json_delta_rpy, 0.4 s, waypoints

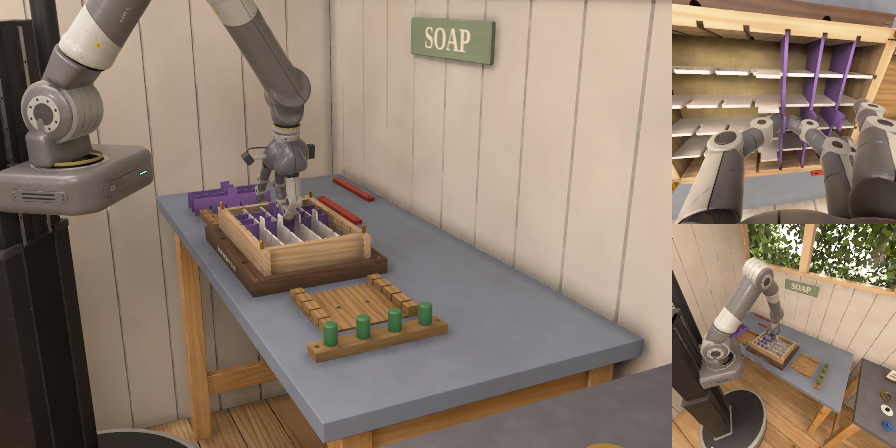R 426 251 103, -9 12 -99, -58 80 15, 2, tips 0 -14 176, 30 99 175, 0 12 178, -30 94 177. Base. Camera 886 -1234 575, -21 93 -31, 98 22 -2

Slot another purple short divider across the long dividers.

{"arm": {"position": {"x": -11.7, "y": 14.4, "z": 37.9}, "grip": 0.08, "thumb": {"thumb_x": 0.0, "thumb_y": -5.0, "thumb_z": 0.0}, "index": {"index_x": 0.0, "index_y": 20.0, "index_z": -13.5}, "middle": {"middle_x": 0.0, "middle_y": 5.0, "middle_z": 0.0}, "ring": {"ring_x": 0.0, "ring_y": 19.7, "ring_z": -11.6}}}
